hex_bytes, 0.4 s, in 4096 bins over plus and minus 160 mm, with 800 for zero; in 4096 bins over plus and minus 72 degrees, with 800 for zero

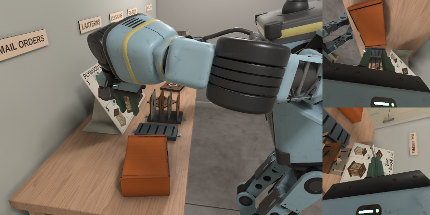R -32 297 989, -67 36 -65, -24 -93 -28, 0. L -93 296 580, 11 94 31, -93 -2 38, 30. Base. Camera 549, 0 45 89, 100 1 0

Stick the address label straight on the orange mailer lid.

B2597CB5982198876DFFF800800800800800800BAA800800800
